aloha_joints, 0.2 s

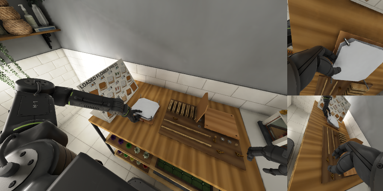R joints 117 95 -120 126 104 -55 -31, 383 -300 985, 0 0 -100, 54 84 0, 30, tips 13 18 105, 19 61 105, 5 60 106, -9 34 55, -18 33 50. L joints 91 72 -124 125 52 -31 -138, 462 224 878, 79 -51 -33, 35 -7 93, 14, tips 13 -27 104, 20 -52 106, 6 -54 106, -8 -34 55, -19 -34 49. Torso joints 725. Base. Head 26 43. Camera 127 36 1400, 66 32 -68, 44 -90 0
[1.590, 1.262, -2.166, 2.176, 0.908, -0.546, -2.410, 0.17, 0.013, -0.027, 0.104, 0.020, -0.052, 0.106, 0.006, -0.054, 0.106, -0.008, -0.034, 0.055, -0.019, -0.034, 0.049, 2.042, 1.653, -2.099, 2.204, 1.820, -0.968, -0.545, 0.37, 0.013, 0.018, 0.105, 0.019, 0.061, 0.105, 0.005, 0.060, 0.106, -0.009, 0.034, 0.055, -0.018, 0.033, 0.050, 0.725, 0.000, 0.000, 0.000, 0.452, 0.750]

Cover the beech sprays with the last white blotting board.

[1.645, 1.256, -2.191, 2.182, 1.096, -0.603, -2.511, 0.16, 0.013, -0.027, 0.104, 0.020, -0.052, 0.106, 0.005, -0.052, 0.106, -0.008, -0.034, 0.056, -0.018, -0.033, 0.050, 2.043, 1.655, -2.097, 2.205, 1.820, -0.970, -0.544, 0.37, 0.013, 0.018, 0.105, 0.019, 0.061, 0.106, 0.005, 0.060, 0.106, -0.009, 0.034, 0.055, -0.017, 0.033, 0.050, 0.724, 0.000, 0.000, 0.000, 0.451, 0.750]
